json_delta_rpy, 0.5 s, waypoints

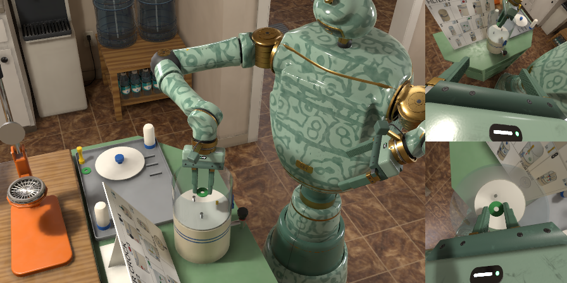R 458 -141 242, 24 16 -96, 56 -83 0, 30. L 333 200 440, 26 -70 -67, -94 -35 0, 110. Base. Camera 1227 512 1266, -59 -48 -65, -64 77 2

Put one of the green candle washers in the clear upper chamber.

{"right": {"position": {"x": 0.1, "y": -1.3, "z": -32.0}, "rotation": {"roll": 0.3, "pitch": -0.9, "yaw": 3.0}, "grip": 0.01}, "left": {"position": {"x": -0.4, "y": 0.1, "z": 0.1}}, "base": {"forward": 0.2, "left": -0.1, "turn_left": 0.0}}
